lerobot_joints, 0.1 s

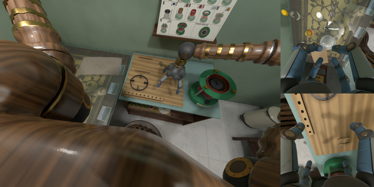R joints 31 96 -108 118 87 -72 133, 549 -49 928, -1 0 -100, 69 -72 0, 192, tips 0 -105 179, 106 0 179, 0 106 179, -106 0 179. L joints 42 110 78 116 -112 -91 -2, -8 732 1210, 0 1 -100, 93 -37 0, 50, tips 0 35 179, 35 0 178, 0 -34 179, -35 0 179. Torso joints 333. Base. Camera 92 25 1555, 39 16 -91, 37 -93 0
{"right_j1.pos": 31.1, "right_j2.pos": 96.2, "right_j3.pos": -107.8, "right_j4.pos": 118.0, "right_j5.pos": 87.4, "right_j6.pos": -71.5, "right_j7.pos": 132.8, "right_grip.pos": 98, "right_thumb_x.pos": 0.0, "right_thumb_y.pos": -105.3, "right_thumb_z.pos": 179.4, "right_index_x.pos": 106.0, "right_index_y.pos": 0.1, "right_index_z.pos": 178.8, "right_middle_x.pos": 0.0, "right_middle_y.pos": 106.4, "right_middle_z.pos": 179.1, "right_ring_x.pos": -106.1, "right_ring_y.pos": 0.1, "right_ring_z.pos": 179.0, "left_j1.pos": 42.2, "left_j2.pos": 109.6, "left_j3.pos": 78.4, "left_j4.pos": 115.8, "left_j5.pos": -112.2, "left_j6.pos": -91.2, "left_j7.pos": -2.1, "left_grip.pos": 26, "left_thumb_x.pos": 0.0, "left_thumb_y.pos": 35.2, "left_thumb_z.pos": 178.7, "left_index_x.pos": 34.6, "left_index_y.pos": 0.0, "left_index_z.pos": 178.5, "left_middle_x.pos": 0.3, "left_middle_y.pos": -34.4, "left_middle_z.pos": 178.9, "left_ring_x.pos": -35.0, "left_ring_y.pos": 0.1, "left_ring_z.pos": 178.6, "t1.pos": 332.7, "forward.pos": 0.0, "left.pos": 0.0, "turn_left.pos": 0.0}

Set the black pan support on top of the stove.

{"right_j1.pos": 25.4, "right_j2.pos": 94.1, "right_j3.pos": -109.0, "right_j4.pos": 115.1, "right_j5.pos": 85.5, "right_j6.pos": -70.9, "right_j7.pos": 126.7, "right_grip.pos": 100, "right_thumb_x.pos": 0.0, "right_thumb_y.pos": -108.2, "right_thumb_z.pos": 179.1, "right_index_x.pos": 107.6, "right_index_y.pos": 0.1, "right_index_z.pos": 178.9, "right_middle_x.pos": 0.0, "right_middle_y.pos": 108.0, "right_middle_z.pos": 179.3, "right_ring_x.pos": -107.8, "right_ring_y.pos": 0.1, "right_ring_z.pos": 179.1, "left_j1.pos": 42.2, "left_j2.pos": 109.6, "left_j3.pos": 78.6, "left_j4.pos": 115.9, "left_j5.pos": -112.0, "left_j6.pos": -91.2, "left_j7.pos": -2.2, "left_grip.pos": 26, "left_thumb_x.pos": 0.0, "left_thumb_y.pos": 35.2, "left_thumb_z.pos": 178.7, "left_index_x.pos": 34.9, "left_index_y.pos": 0.0, "left_index_z.pos": 178.6, "left_middle_x.pos": 0.3, "left_middle_y.pos": -34.6, "left_middle_z.pos": 179.0, "left_ring_x.pos": -34.4, "left_ring_y.pos": 0.6, "left_ring_z.pos": 179.1, "t1.pos": 335.3, "forward.pos": 0.1, "left.pos": -0.1, "turn_left.pos": 0.0}
